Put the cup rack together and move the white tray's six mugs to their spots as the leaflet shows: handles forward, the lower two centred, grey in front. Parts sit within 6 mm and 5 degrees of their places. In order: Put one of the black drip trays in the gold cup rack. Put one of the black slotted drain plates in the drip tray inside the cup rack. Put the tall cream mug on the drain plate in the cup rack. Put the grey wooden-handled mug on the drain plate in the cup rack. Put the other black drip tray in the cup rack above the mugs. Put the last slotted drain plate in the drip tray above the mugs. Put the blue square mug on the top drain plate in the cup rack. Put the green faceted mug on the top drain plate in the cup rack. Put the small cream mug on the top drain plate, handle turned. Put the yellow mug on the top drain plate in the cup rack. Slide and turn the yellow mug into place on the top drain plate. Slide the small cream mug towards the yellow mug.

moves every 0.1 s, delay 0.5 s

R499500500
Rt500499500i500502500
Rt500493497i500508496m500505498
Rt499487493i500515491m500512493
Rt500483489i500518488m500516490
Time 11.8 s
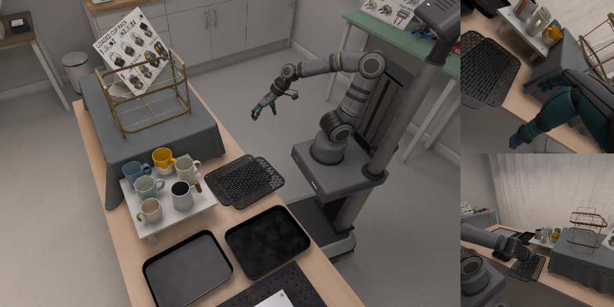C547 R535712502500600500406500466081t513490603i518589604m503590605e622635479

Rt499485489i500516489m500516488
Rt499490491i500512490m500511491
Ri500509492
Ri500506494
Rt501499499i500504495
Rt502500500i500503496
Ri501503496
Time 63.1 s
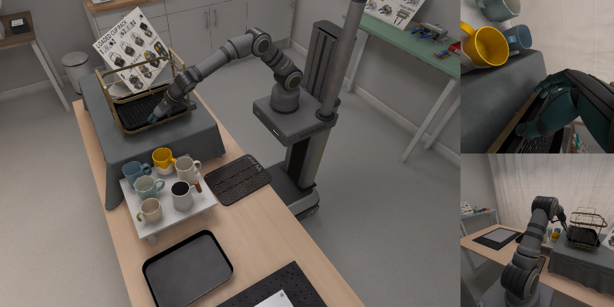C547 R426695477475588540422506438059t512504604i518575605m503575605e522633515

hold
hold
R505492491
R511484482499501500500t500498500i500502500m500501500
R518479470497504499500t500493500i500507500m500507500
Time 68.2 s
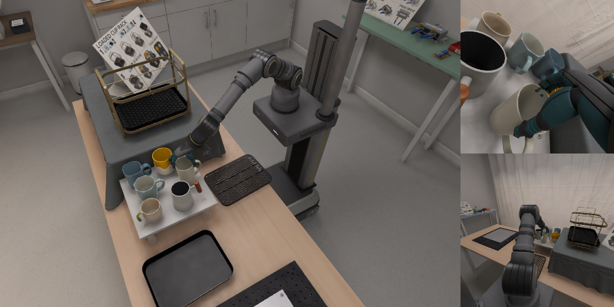C547 R453717433500600500400500492064t512501606i518577606m503578605e528642494

R509451502
R514445503
R517442507500501499500
R515441513
R510441519500502500500
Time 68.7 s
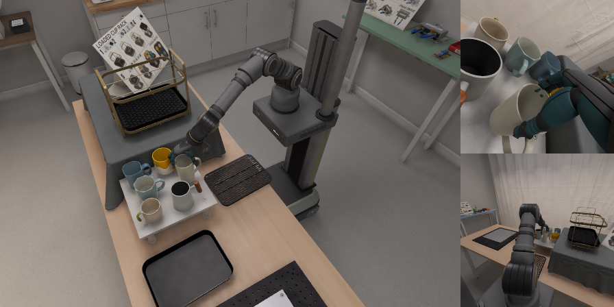C547 R453711433500600500400500492064t513501606i518576606m503577605e528641495

R505443525500503500500
R502444529501503500500
R499446533501504499500
R497447534500504499500
R495448536500504500500
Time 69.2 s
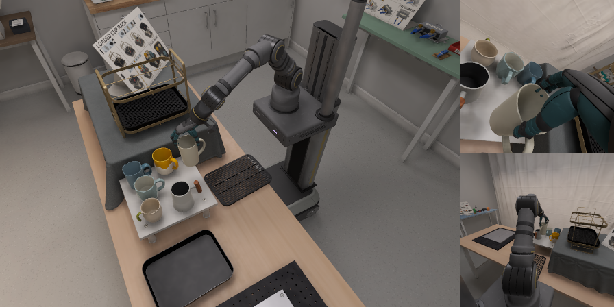C547 R459686436500600499400500493064t513501606i518576606m503577605e534632501

R493449538500504500500
R491451540501503500500
R490454542501503500500t503537496m500484498
R489456544500503500500
R488459545
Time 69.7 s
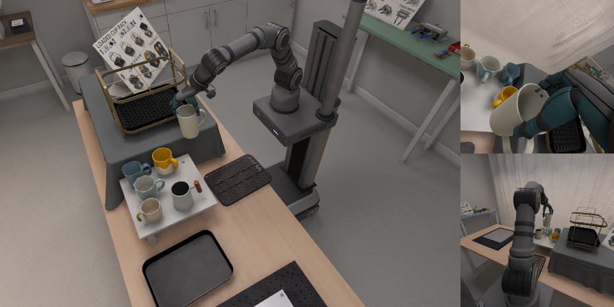C547 R459659451500600499400500499064t513501606i518576606m503577605e539624511

R487465544
R486472540
R488481532501500500500
R491489522501499500500
R495495512
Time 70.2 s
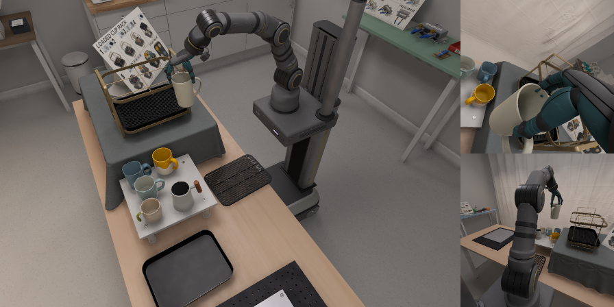C547 R455638470500600499400500504064t514501606i518576606m503577605e538623516

hold
hold
hold
hold
Rt500537496m501485498 B507497500
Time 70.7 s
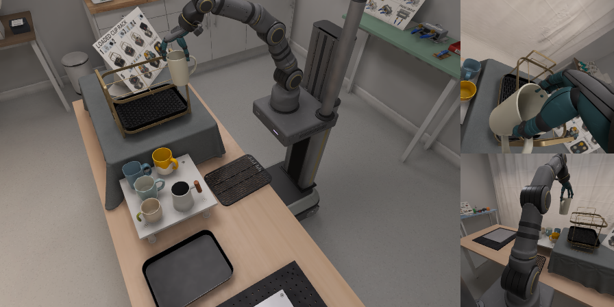C547 R451630483500600500400500503064t514501606i518576606m502577605e535623519

B519491500
B532485500
B542481500
B550477501
B554475501
B555475500
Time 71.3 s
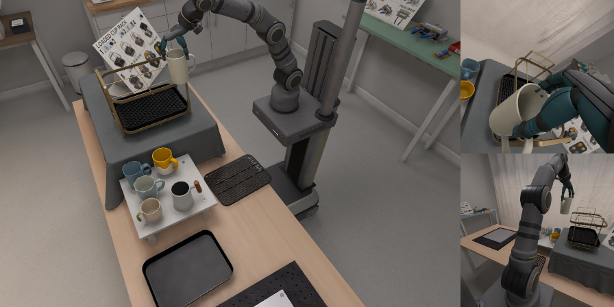C547 R450629484500600500400500503064t514501606i518576606m503577605e534623519

B551477500
B545480501
B535484501
B523490500
B510496500
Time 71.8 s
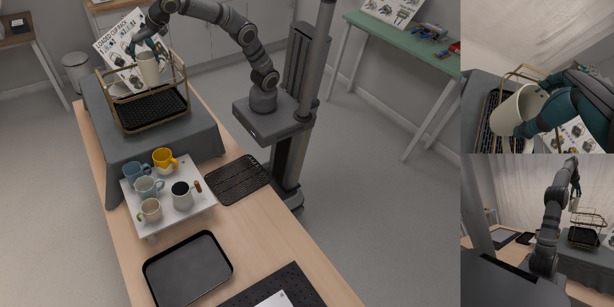C547 R418630481500600500400500503064t513500605i518576606m503577605e503623516

hold
hold
hold
hold
hold
